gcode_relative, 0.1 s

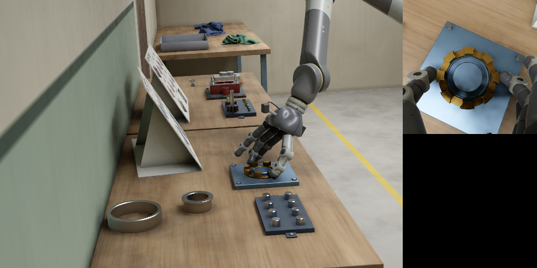R 575 204 39, 49 32 -81, 56 -83 2, 105, tips 0 -67 177, 30 94 177, 0 61 178, -30 96 176. Base. Camera 433 1893 612, 18 -95 -27, -98 -17 -6

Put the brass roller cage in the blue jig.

G91 G1 X-0.2 Y0.6 Z6.1 A0.0 B0.0 C0.0 S108.4
